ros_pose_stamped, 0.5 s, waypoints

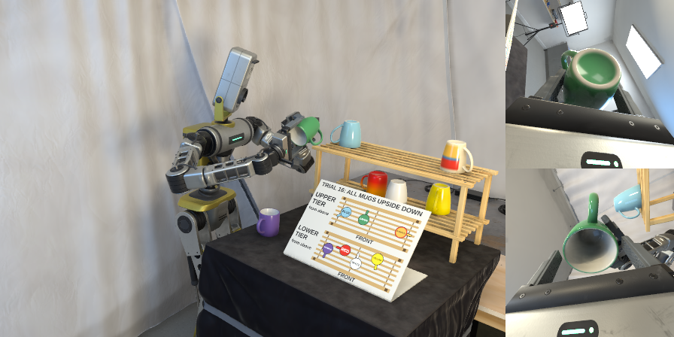R 483 -167 392, 17 92 35, -8 36 -93, 106. L 495 -127 407, 68 -72 13, -42 -24 87, 81. Base. Camera 1241 -1745 784, -49 82 -29, 85 52 3
right_pose: {position: {x: 0.4834, y: -0.1674, z: 0.3921}, orientation: {x: -0.564, y: 0.093, z: -0.018, w: 0.820}}
right_gripper: {position: 0.1058}
left_pose: {position: {x: 0.4953, y: -0.1272, z: 0.4066}, orientation: {x: 0.652, y: 0.088, z: 0.440, w: 0.611}}
left_gripper: {position: 0.0811}
base: {forward: 0.0000, left: 0.0000, turn_left: 0.000}

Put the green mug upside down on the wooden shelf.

right_pose: {position: {x: 0.4668, y: -0.2241, z: 0.3533}, orientation: {x: -0.604, y: 0.106, z: -0.019, w: 0.790}}
left_pose: {position: {x: 0.4887, y: -0.1355, z: 0.4217}, orientation: {x: 0.639, y: 0.043, z: 0.449, w: 0.623}}
left_gripper: {position: 0.0563}
